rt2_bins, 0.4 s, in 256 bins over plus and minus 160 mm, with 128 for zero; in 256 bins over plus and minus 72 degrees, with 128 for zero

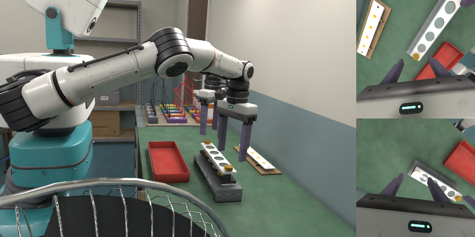R 580 -63 166, 0 0 -100, -39 92 0, 84. L 580 180 166, 0 0 -100, -74 -67 0, 84. Base. Camera 250 -810 483, 19 95 -26, 98 -18 5

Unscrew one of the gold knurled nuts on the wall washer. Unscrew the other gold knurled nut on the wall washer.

0 126 127 112 128 128 129 155 127 128 113 128 128 128 155 128 128 128
